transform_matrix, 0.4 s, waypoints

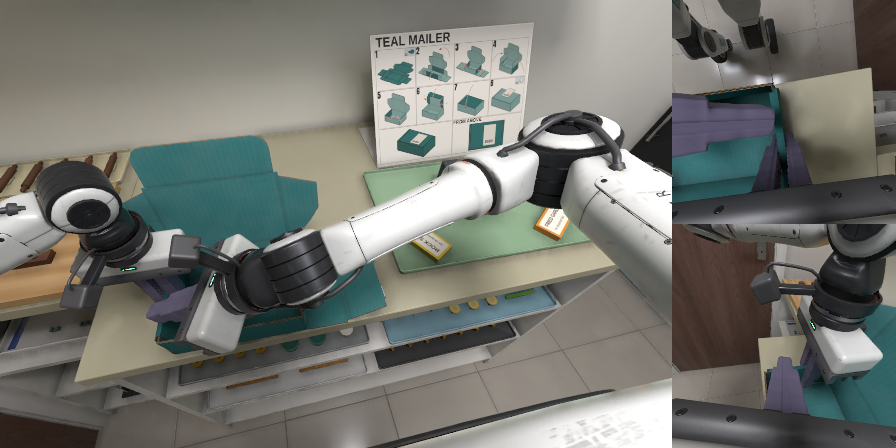R 364 190 946, 23 79 -57, 96 -28 -1, 0. L 422 205 863, 1 0 -100, 2 100 0, 9. Base. Head -12 50. Camera 145 -15 1345, 63 -13 -77, -21 -98 0
right matrix: 0.169 0.959 0.228 0.364 0.549 -0.284 0.786 0.190 0.819 -0.007 -0.574 0.946; gripper: 0.000
left matrix: -1.000 0.016 0.006 0.422 0.016 1.000 0.000 0.205 -0.006 0.000 -1.000 0.863; gripper: 0.009
base: 0.000 0.000 0.000
head: -0.207 0.873

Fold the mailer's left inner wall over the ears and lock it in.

right matrix: 0.166 0.959 0.230 0.367 0.551 -0.283 0.785 0.201 0.818 -0.003 -0.575 0.931
left matrix: -1.000 0.018 0.004 0.422 0.018 1.000 -0.001 0.204 -0.004 -0.001 -1.000 0.862
base: 0.000 0.000 -0.001
head: -0.205 0.872
